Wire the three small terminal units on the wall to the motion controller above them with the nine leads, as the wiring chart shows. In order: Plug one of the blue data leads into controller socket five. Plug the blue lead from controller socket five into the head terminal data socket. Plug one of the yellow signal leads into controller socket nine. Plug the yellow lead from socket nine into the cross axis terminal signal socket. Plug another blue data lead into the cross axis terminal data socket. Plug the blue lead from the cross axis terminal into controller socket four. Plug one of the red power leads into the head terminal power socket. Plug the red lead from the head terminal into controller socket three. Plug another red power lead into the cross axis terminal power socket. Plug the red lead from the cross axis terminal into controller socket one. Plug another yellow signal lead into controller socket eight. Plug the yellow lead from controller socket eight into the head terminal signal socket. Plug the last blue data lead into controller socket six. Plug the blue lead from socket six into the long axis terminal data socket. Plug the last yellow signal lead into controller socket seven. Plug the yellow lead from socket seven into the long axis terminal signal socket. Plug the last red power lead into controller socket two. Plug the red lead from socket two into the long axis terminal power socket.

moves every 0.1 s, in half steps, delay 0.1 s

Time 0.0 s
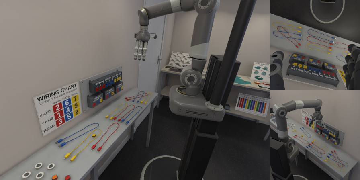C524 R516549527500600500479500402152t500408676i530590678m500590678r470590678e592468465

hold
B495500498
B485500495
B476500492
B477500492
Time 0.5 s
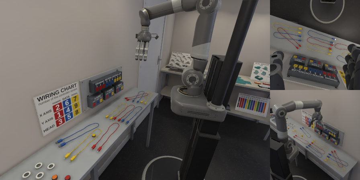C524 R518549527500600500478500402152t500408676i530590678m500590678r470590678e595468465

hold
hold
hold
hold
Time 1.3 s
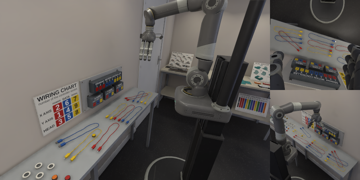C524 R526549527500600500477500403152t500408676i530590678m500590678r470590678e600468464

hold
hold
hold
R500490500e500490500
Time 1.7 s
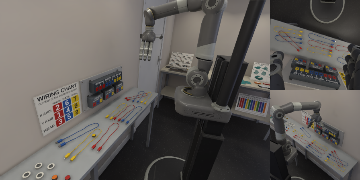C524 R525549527500600500477500403152t500408676i530590678m500590678r470590678e600468464

R500474500e500474500
R500460500e500462500
R500452500e500458500
R500448500e500458500
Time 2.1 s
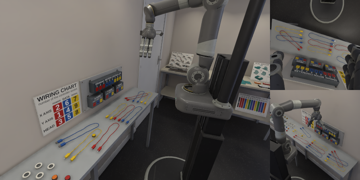C524 R525542527500600500477500403152t500408676i530590678m500590678r470590678e600463464

R500454500e500460500
R500462500e500460500
R500464500e500460500
R500470500e498460499
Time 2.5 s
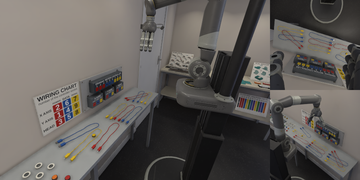C524 R525532527500600500477500403152t500408676i530590678m500590678r470590678e601454464

R500484500e498472499
hold
R500500500
hold
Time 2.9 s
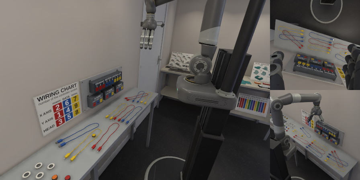C524 R525529527500600500477500403152t500408676i530590678m500590678r470590678e600448464

hold
hold
Ri500504498r500504498
R500500500i500515493r500515493
Ri500522489r500522489
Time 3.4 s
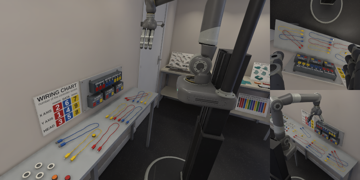C524 R525529527500600500477500403152t500408676i530591678m500590678r470591678e600448464

Ri500523487r500523487
Ri500517488r500517488
Ri500511492r500511492
Ri500509492r500509492
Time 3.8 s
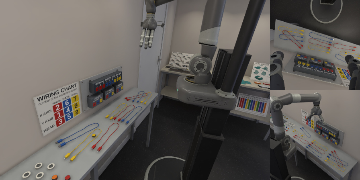C524 R525529527500600500477500403152t500407676i530615665m500590678r470615665e600448464

Ri500507494r500507494
Rt500503500m500498500
R497512495500506500500t500511500m500489500
R493530489500514500500t500512500m500488500
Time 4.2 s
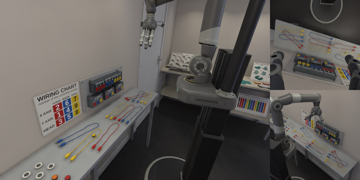C524 R525529527500600500476500403152t500409676i530624657m500589678r470624657e600448464

R486550479500522500500t500511499m500489499
R480566471500530500500t500509499m500490499
R478586464500538500500t500507500m500489500
R475602461500546500500t500506500m500488500
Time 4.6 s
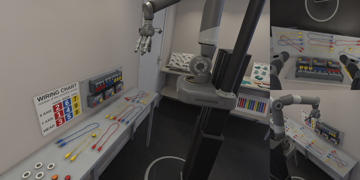C524 R522542522501600500457500410127t500423676i530625657m500573678r470625657e598448464

R469610457499550502500t500506500m500488500
R469612453501552503500t500507500m500488500
R471614453501552503500t500508500m500488500
R471614453501550503500t500508500m500488500
